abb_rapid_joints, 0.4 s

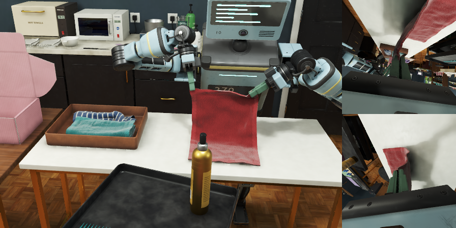R joints 143 55 -69 126 98 -94 -18, 458 -199 1011, 42 19 -89, -90 1 -43, 3. L joints 114 35 -50 111 107 -75 -15, 475 32 1006, 0 -78 -62, 100 0 0, 3. Torso joints 262. Base. Camera 1688 -160 1477, -90 -9 -43, -10 99 1
T_ROB_R: MoveAbsJ [142.5,54.9,-68.5,126.0,97.8,-94.4,-18.3], vmax, fine, tool0;
T_ROB_R: g_MoveTo 2.6;
T_ROB_L: MoveAbsJ [114.1,35.3,-49.7,110.5,106.6,-74.8,-15.0], vmax, fine, tool0;
T_ROB_L: g_MoveTo 2.8;
Set_torso [262.3];
Set_base [0.0,0.0,0.0];

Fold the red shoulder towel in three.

T_ROB_R: MoveAbsJ [142.0,56.8,-69.3,130.7,102.2,-94.2,-14.4], vmax, fine, tool0;
T_ROB_R: g_MoveTo 3.2;
T_ROB_L: MoveAbsJ [111.5,38.0,-50.2,118.7,104.5,-72.8,-10.7], vmax, fine, tool0;
T_ROB_L: g_MoveTo 3.3;
Set_base [-0.1,-0.3,0.0];
